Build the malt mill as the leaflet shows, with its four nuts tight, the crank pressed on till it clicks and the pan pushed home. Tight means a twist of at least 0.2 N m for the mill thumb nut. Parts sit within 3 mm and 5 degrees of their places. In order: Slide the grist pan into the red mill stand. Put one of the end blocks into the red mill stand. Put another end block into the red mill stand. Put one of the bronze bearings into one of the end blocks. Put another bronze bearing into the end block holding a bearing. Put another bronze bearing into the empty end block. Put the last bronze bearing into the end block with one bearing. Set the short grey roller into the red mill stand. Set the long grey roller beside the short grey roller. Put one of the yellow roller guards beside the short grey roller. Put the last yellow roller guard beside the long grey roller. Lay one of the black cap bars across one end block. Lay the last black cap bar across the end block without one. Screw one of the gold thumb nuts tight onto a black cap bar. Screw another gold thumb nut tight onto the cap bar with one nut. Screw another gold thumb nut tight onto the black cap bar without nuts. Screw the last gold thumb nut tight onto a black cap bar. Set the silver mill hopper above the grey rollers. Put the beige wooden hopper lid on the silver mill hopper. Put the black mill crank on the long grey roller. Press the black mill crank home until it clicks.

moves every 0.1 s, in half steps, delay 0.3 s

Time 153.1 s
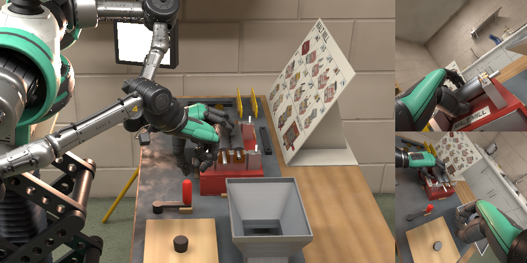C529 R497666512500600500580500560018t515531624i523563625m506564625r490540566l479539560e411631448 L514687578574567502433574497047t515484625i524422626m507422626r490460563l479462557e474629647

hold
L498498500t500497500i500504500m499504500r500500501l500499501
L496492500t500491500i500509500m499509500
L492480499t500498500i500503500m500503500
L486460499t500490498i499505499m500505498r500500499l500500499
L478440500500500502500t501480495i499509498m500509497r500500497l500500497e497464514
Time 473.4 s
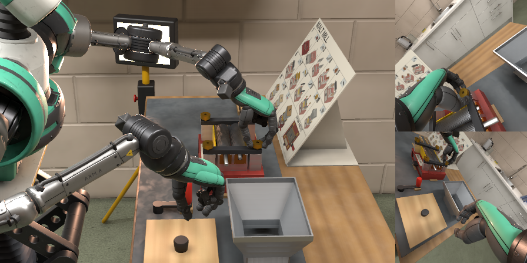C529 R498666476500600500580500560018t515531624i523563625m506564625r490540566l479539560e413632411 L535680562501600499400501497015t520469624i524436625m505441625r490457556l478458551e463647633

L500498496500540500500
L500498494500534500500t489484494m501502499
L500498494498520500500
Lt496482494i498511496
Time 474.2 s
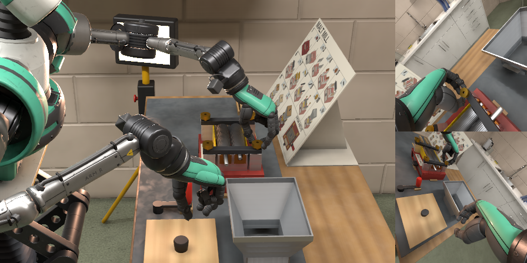C529 R498666476500600500580500560018t515531624i523563625m506564625r490540566l479539560e413632411 L535680563501600499403501524010t507465622i524437625m505443624r490457556l478458551e460646637

L495500490500526502500t509494499i499507498m500501499
L495500490500530502500t508496500i499506498m501499500
L495500490498526502500t507498500i499505499m501498501r500500501
Lt506498500r500501502l501501502
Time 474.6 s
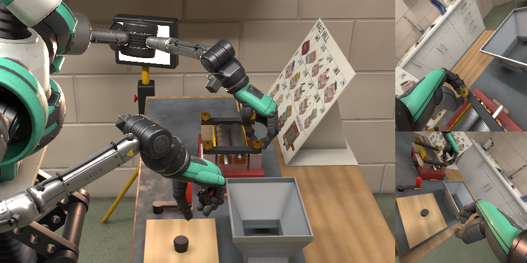C529 R498666476500600500580500560018t515531624i523563625m506564625r490540566l479539560e413632411 L535679563501600500405501531009t508464623i524437626m505444624r490457556l478458551e460645637

Lt505498500i500504499r500501503l501501503
L495500492500502500500t506498500i500503499r500501504l501501503
Lt506498500m500499500l500501503
Lt506498500r500501503
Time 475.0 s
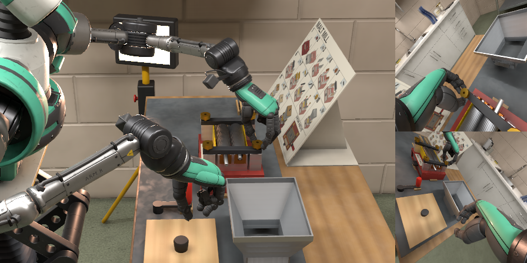C529 R498666476500600500580500560018t515531624i523563625m506564625r490540566l479539560e413632411 L535679563501600499410501544013t508467624i524436626m506441625r490458557l479459552e459645638

Lt503499500i500502500r500500501
Lt500499500i500501500m500501500r500500499l500499499
L494502494t500501500i500499500m500501500
Lt501501500i500498500m500499500r500500498
Lt502502500i500497500m500498500
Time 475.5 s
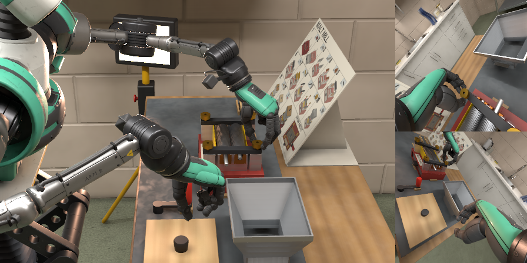C529 R498666476500600500580500560018t515531624i523563625m506564625r490540566l479539560e413632411 L535679562501600499410502545015t508468624i524436626m506440625r490459562l478460556e459645638

Lt502502500i500497500m500497500
Lt505508500i500494499m500491499r500500502l500501501
Lt507509500m500488499r500501504l501502503
Lt506507500r500501504
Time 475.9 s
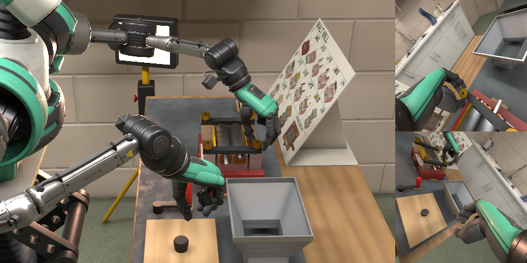C529 R498666476500600500580500560018t515531624i523563625m506564625r490540566l479539560e413632411 L535679562501600499411502545020t507471624i524434626m506438626r490459560l478459555e459645638

Lt503502501m500497501r500501503l501501503
Lm500501501r500500502l500500502
Lt501498500r500500502
Lt501499500l500500501
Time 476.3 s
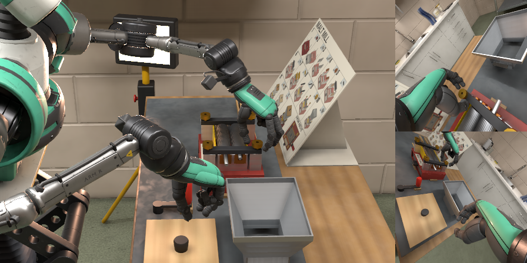C529 R498666476500600500580500560018t515531624i523563625m506564625r490540566l479539560e413632411 L535680562501600499411501545037t514479624i524428625m506426625r490460563l479461557e459645638

Lm500501500
hold
R502500500500496500500t500496500i500504500m501504500 L500496500t500496500i499504500m500504500
R510500501500488500500 L498488500t501492499m500504499
R524500504500472500500t500496500 L498474496500502500500t500498500i500501500m500502500
R546502505500454500500 L501458488500506500500t500496499i500502499m500503499
R570502505500442500500 L502448474500518500500t501488497i499507498m500507498r500499498l500499498
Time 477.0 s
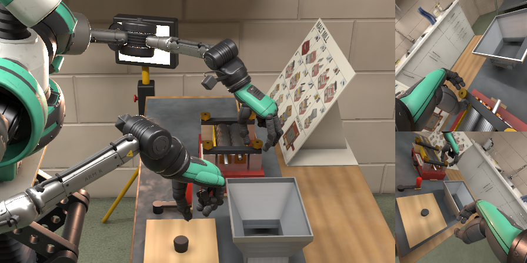C529 R498666476500600500579500561019t515530624i523564625m506565625r490540566l479539560e413632411 L535679562501600499410501545033t515477625i524429625m506429626r490460566l479461560e459645638

R590506504500436500500e609386544 L503452456500534500500t500499500i500501500m500501500r499500500l500499500
R602508507500432498500e626418563 L502464442500550502500t500504501m500498501r500500501l500500501
R603514513502432498500 L503478432500558500500
R593520512502436498500 L503490428500562500500
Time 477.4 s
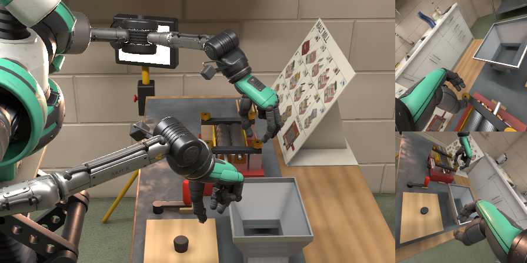C529 R507667476499600500559501581026t515526624i523567625m507568625r490540566l479539560e423617412 L534672559501600499413501549020t515469623i523434624m506435624r490460565l479461559e461643637

R573526511502444498500 L501500426500564500500
R550526507502460498500 L499506428500564500500e533494434
R526522504502478498500 L499510432500564498500
R510514501 L500516440500560498500
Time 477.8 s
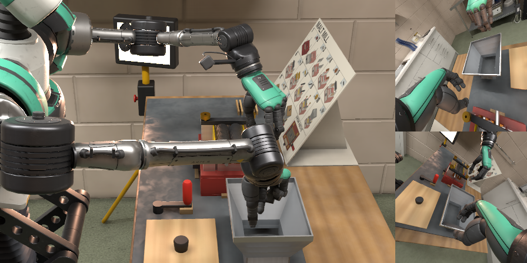C529 R527670477499600499516501599026t515526624i523567625m507568625r490540566l479539560e450605426 L535667546500600500438500579025t515473624i524433625m506433625r490460566l479461560e468641627

R502506498 L499524452500550498500
L500524466500536498500
L501522482500520500500
L500514494
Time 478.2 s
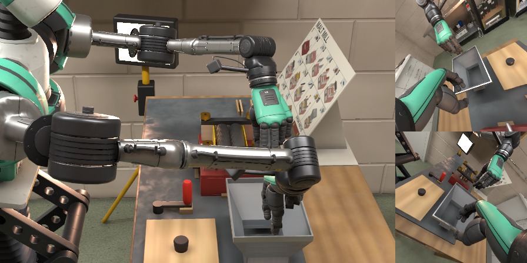C529 R534675478499600500496500600026t515526624i523567625m507568625r490540566l479539560e460609434 L534669532500600500479500598025t515473624i524433625m506433625r490460566l479461560e474640612

hold
hold
hold
L500500500
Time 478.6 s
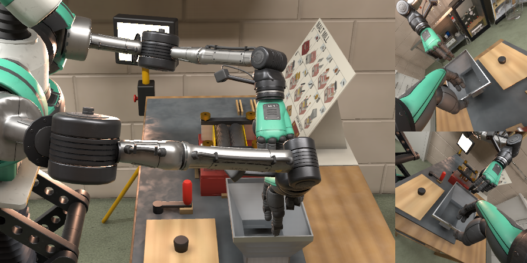C529 R534675478500600500496500600026t515526624i523567625m507568625r490540566l479539560e460609434 L534674527500600500496500600025t515473624i524433625m506433625r490460566l479461560e475641605

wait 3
R500506498 L498504500
R500512496498500500500 L496512500
R500524494 L496524500502502498500
R500532494498500500500 L496530500
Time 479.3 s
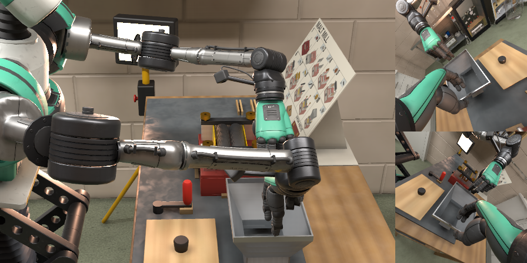C529 R534675478500600500497500600026t515526624i523567625m507568625r490540566l479539560e460609434 L534674527500600500496500600025t515473624i524433625m506433625r490460566l479461560e475641605

R500534496 L498530500502500500500
R500528498 L500528500
R498520500 L500520500
R498512500 L498510500
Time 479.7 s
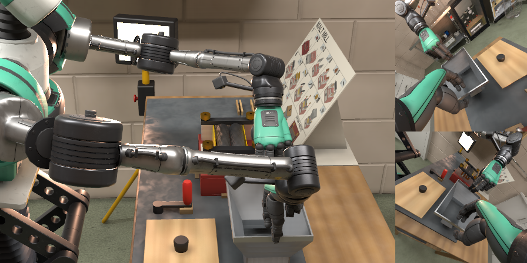C529 R534679476500600499497501600026t515526624i523567625m507568625r490540566l479539560e461610434 L534678527501600501497499600025t515473624i524433625m506433625r490460566l479461560e474643605

L498502500
hold
Rt500504500i500499500m500498500 L500500500t500497500i500502500m500503500
Rt500506500i500496500m500496500 Lt500495500i500504500m500505500
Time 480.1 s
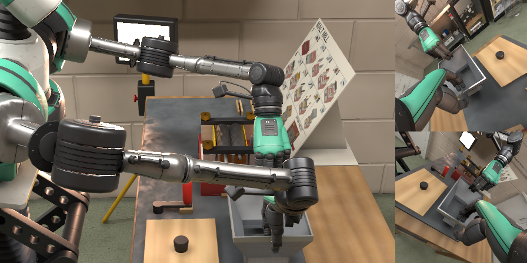C529 R534684476500600499496501600026t515526624i523567625m507568625r490540566l479539560e461612435 L534683527500600502496498600025t515473624i524433625m506433625r490460566l479461560e474645605

Rm500496500 Lm500505500
Rt500505500i500496500m500495500 Lt500496500i500504500m500505500
Rt500504500i500496500m500495500 Lt500496500i500504500m500505500
Rt500504500i500496500m500495500 Li500504500m500505500
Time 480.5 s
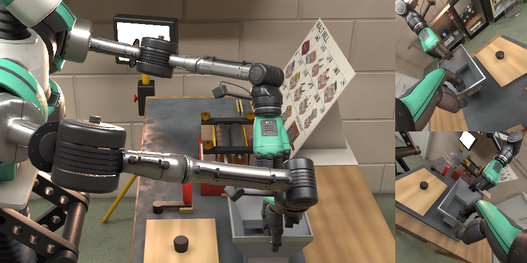C529 R534684476500600499497501600020t515530624i523565625m507565625r490540566l479539560e461612435 L534683527500600502496498600019t515470624i524435625m506437625r490460566l479461560e474645605

Rt500504500i500496500m500495500 Lt499496500i500504500m500505500
Rt500504500i500496500m499500500 Lt499496500i500504500m500505500
Rt500504500i500496500 Lt500496500i500504500m500505500
Rt500504500i500501500m500501500 Lt500496500i500505500m500501500
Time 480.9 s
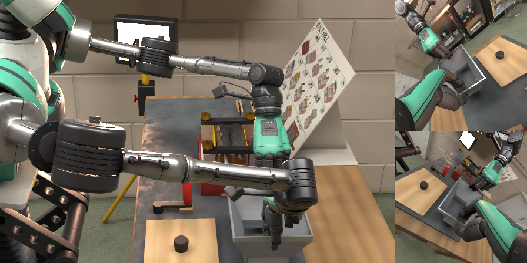C529 R534684476500600499497501600010t515535624i523560625m507560625r490540566l479539560e461612435 L534683527500600502496498600009t516465624i524440625m506443625r490460566l479461560e474645605

Rt500505500 Lt500496500i500505500
Rt500501499i500497499m500499499 Lt500501500i500505500
R500500500t501507497i499493499m500495498r500500499l500500499 Lt501495498i499502499m500505498l500500499
Rt501514493i498489497m499491496r500500497l500500497 Lt501486495i498505497m499509496r500500497l500500497
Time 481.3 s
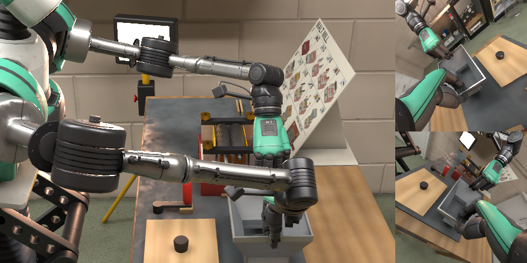C529 R534684476500600499497501600005t515540625i524560626m506560626r490540566l479539560e461612435 L534683527500600502496498600001t515461625i524445625m506445626r490460566l479461560e474645605

Rt502518491i498488495m499490495l501500497 Lt502478491i497509495m499512494l501500497
Rt502517492i498488495r500500497 Lt502478491i498510496r500500497
Rm500491496r500500497l501501497 Lt503479491i498510496m499512494r500500497l501499497
Rt502516493
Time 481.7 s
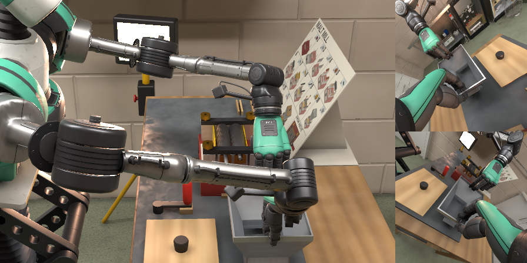C529 R534684476500600499497501600000t516544623i523558626m506558625r490540564l479539558e462612435 L534683527500600502496498600000t515460624i523446625m506446626r490460565l478461558e474645605

Rr500500497l500500498 Lr500500497l500500498
Rr500501497l500500498 Lr500500497l500500498
hold
R500496498 L500498502r499499497l500499498
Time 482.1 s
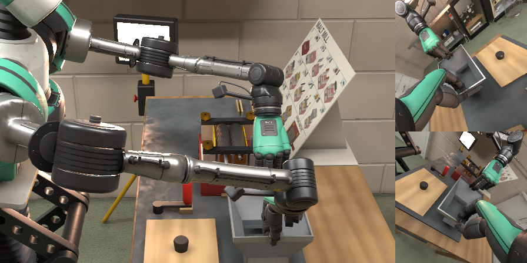C529 R534684477500600499497501600000t516544622i524557625m507558624r490540561l479540554e462612435 L534683527500600502496499600000t515459624i523447625m506446626r491460561l479460555e474645605

R500488500r500501498l500501499 L500490504
R498476506 L497476508
R495452520 L495452522t502480491r500499499l500499499
R490430535r500501499l500501499 L491432538e500470534
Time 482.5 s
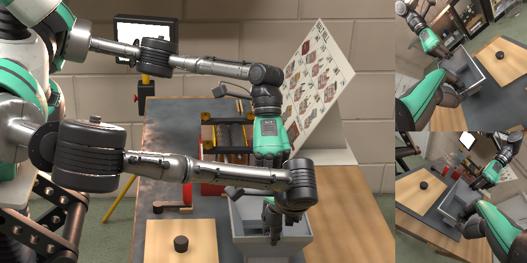C529 R534684476500600499497501600000t516545622i524557625m507558624r490541558l479540553e462612435 L534683527500600501496499600000t515459624i523446625m506446626r490459558l479460552e474645605

R486418551 L486418553
R484416563 L484416565r500498499
R481418571 L483418573
R481422575 L483422577
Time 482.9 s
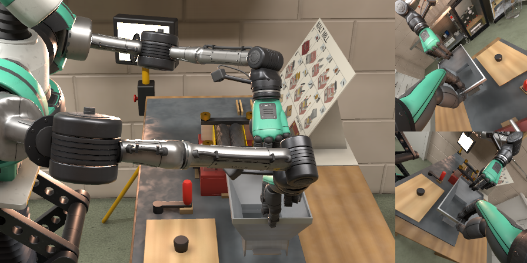C529 R533674481500600499497501600000t516545622i524557625m507558624r490542556l478541551e461608435 L533673532501600501496499600000t515459624i523446625m506446626r490458557l478458551e474642609

R481426579 L481426579
R478428581e506474522 L480428583
R478432585e508478525 L480430585
R478436587e514484529 L480436587
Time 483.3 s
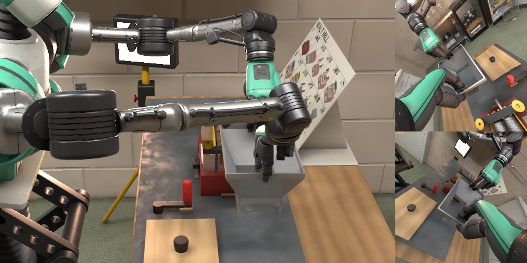C529 R531659496500600499497501600000t516545622i524557625m507558624r490542556l478542551e460601437 L530657547501600501496499600000t515459624i523446625m506446626r490457556l478458551e472637619

R478442589e516486533 L478442589
R476448591502500500500e518484537 L478446593
R475454595e519486541 L477454595
R475462595502498500500e525498544 L477462595502500500500
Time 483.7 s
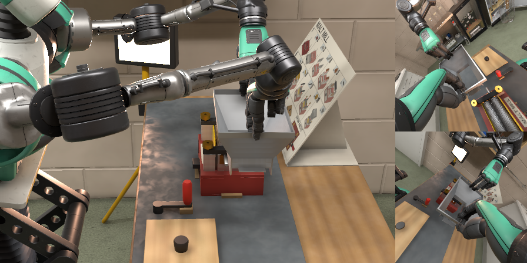C529 R527646513500600499497501600000t516544623i524557625m507557624r490542556l478542551e462596442 L526644564501600501496499600000t515459624i523446625m506446626r490457556l478458551e468632630

R478480581e536540533 L480478583
R486492553e539572517 L484490565
R496500522502502500500e526560504 L488500555502500502500
Re510526499 L491500545t502482492m499514492
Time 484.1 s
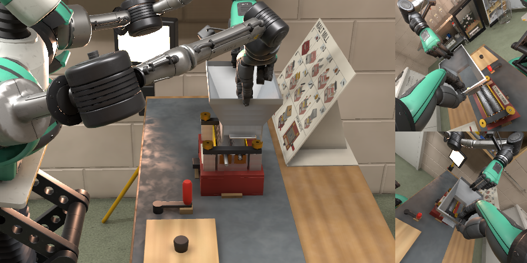C529 R523638532500600499496501600000t516544623i524557625m507557624r490542556l478542551e466594450 L522636583501600502496498600000t515459624i523446625m506446626r490457556l478458551e462629639

Rt501513494i497485494m499488494r499501499 L492498530t502484493i497514494m499516491
Rt501511494i497484494m498486494 L495498518t502484493i497515494m499517492
Rt501510495
R503500486
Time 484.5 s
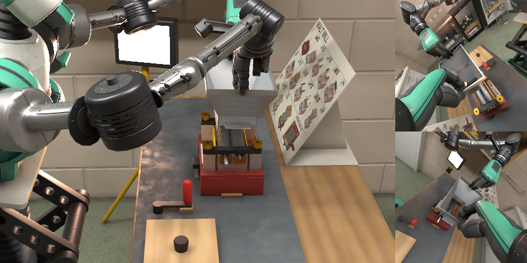C529 R522637539500600501496499600000t516550621i525563627m507563626r490542556l478542551e472604453 L521636592501600501497499600000t515454622i524441627m507441628r490457556l478458551e458629644

L504500504504498500500
L507496492506496500500
L507494488506496500500
L503494492
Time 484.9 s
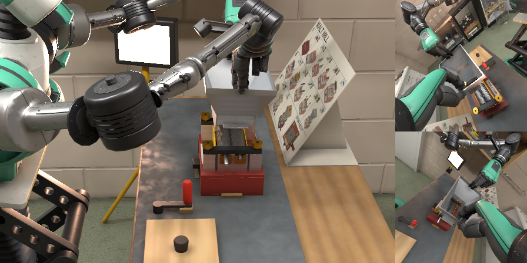C529 R522637539500600501496499600000t516551620i525564627m506564627r490543556l478542551e472604453 L520635593500600502497498600000t516453622i524440627m510440628r490457556l478458551e458629645

Rt502512494i497485495m500487494 Li497514495m496516492
hold
hold
R500498494 L500498500
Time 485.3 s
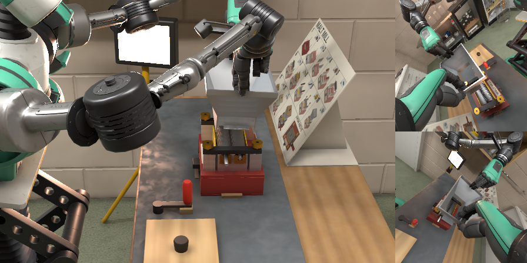C529 R522637538500600501496499600000t516549621i525562626m506562627r490543556l478542551e472604452 L521635591500600504495496600000t516454622i524442626m510442628r490457556l478458551e459629643

R501498492 L500498498 B500501500
R501498488 L500498496 B500502500
R499498488 L500500494 B500504500
R499498486 L501500492 B500506500
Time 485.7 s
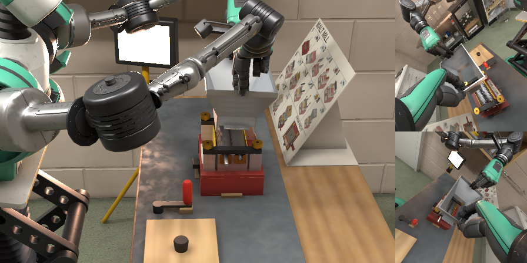C529 R522637538500600501496500600000t516550621i525562626m507562627r490543556l478542551e472604452 L521635591500600504495496600000t516454622i524442626m509442628r490457556l478458551e459629643

R501498482 L501500488t502483492 B500507500
R501500480 L501498486 B500508500
R502500474 L501498482 B500510500
R502500472 L502498478 B500511500
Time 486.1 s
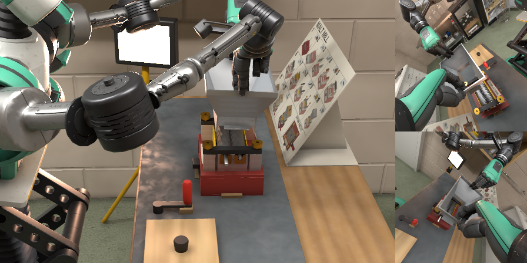C529 R522637538500600501496499600000t516550621i525562626m507562627r490543556l478542551e471604453 L521635591500600504495496600000t516454622i524442626m509442628r490457556l478458551e460629644

R502498472 L502500478e507492492 B500512500
R500498470 L500498476 B500513500
R500498468 L500498474 B500514500
R500500466 L502500472 B500515500
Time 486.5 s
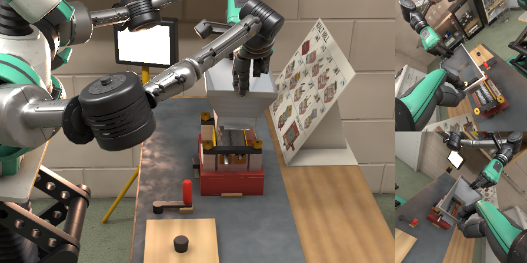C529 R522637538500600501496499600000t516550621i525562626m507562627r490543556l478542551e470605454 L521635591500600504495496600000t516454622i524442626m509442628r490457556l478458551e461629646

R502500464 L502500470 B500516500
R503498462 L502498468 B500516500
R503498462 L500498468 B500516500
R501498458 L500498466 B500517500
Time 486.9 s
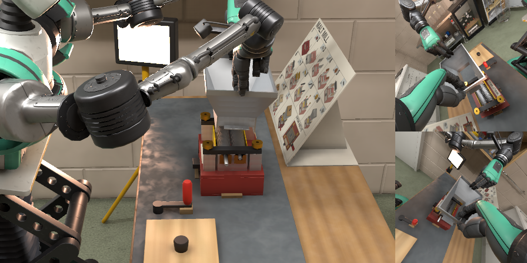C529 R522637538500600501496499600000t516550621i525562626m507562627r490543556l478542551e468605457 L521635591500600504495496600000t516454622i524442626m509442628r490457556l478458551e462628650

R501498458 L500498466 B500518500
R503498460t502513493 L502498466 B500518500
R503498460 L502498466 B500518500
R503500458e491508481 L502498466 B500518500
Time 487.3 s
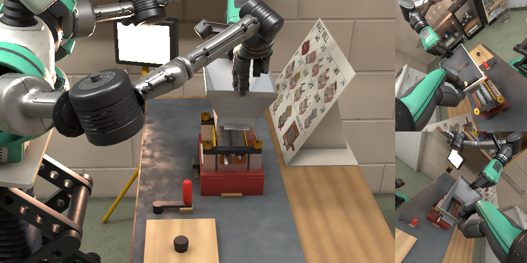C529 R522637537500600501496499600000t516550621i525562626m507562627r490543556l478542551e465606460 L521635590500600504495496600000t516454622i524442626m509441628r490457556l478458551e464628653

R501500458e491510483 L502498466 B500518500
R503500460 L502498466 B500517500
R503498460 L502498468e509490485 B500517500
R501496462 L500498468 B500516500
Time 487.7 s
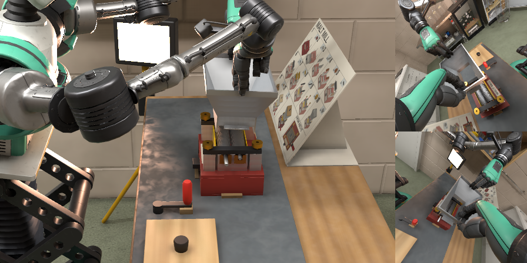C529 R522637538500600501496499600000t516550620i525562626m507562627r490543556l478542551e462607463 L521635591500600504495496600000t516454622i524442626m509441628r490457556l478458551e467628657

R500498464 L500498470 B500516499
R500498464 L502500472t501482491m497515493 B500515500
R502500466 L502498472 B500514500
R502498470 L502498476 B500513500
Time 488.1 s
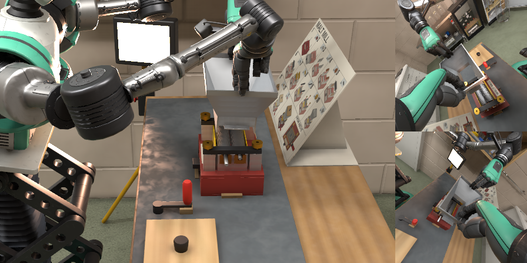C529 R522637538500600501496499600000t516550620i525562626m507562627r490543556l478542551e460608468 L521635591500600504495496600000t516454622i524442626m509442628r490457556l478458551e469626660

R502498470 L500498478 B500512500
R500498472 L499500480 B500511500
R500498476 L501500484 B500509500
R501500478 L501500484 B500508500
